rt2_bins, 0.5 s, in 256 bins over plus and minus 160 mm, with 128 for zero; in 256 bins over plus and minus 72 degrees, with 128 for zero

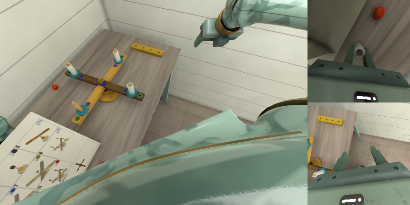R 412 -380 317, 47 -17 -86, -35 -94 -1, 68. L 370 442 39, -24 11 -96, 42 91 0, 25. Base. Camera 99 -25 638, 43 -18 -89, -39 -92 0

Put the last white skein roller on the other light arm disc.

0 128 128 128 128 128 128 96 136 123 151 128 128 118 255 128 128 128
